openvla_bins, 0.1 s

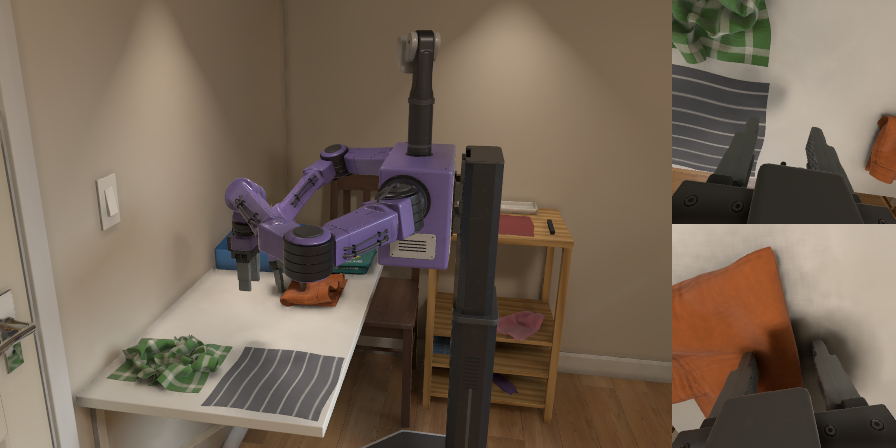R -128 185 1799, 16 95 27, -97 9 24, 58. L -208 137 1477, 0 95 31, 21 -30 93, 51. Base. Camera 1526, 0 -95 -31

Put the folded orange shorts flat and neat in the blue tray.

129 128 128 128 128 128 143 128 128 128 128 128 128 138 128 128 128
